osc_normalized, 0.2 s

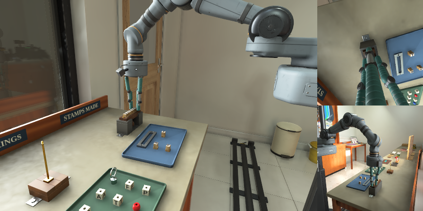R 660 111 87, -1 0 -100, -76 -65 1, 26. Base. Camera 167 732 342, 49 -82 -30, -85 -53 4

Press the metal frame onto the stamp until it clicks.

[-0.002, 0.001, 0.029, 0.000, 0.000, 0.000, 0.59, 0.000, 0.000, 0.000]
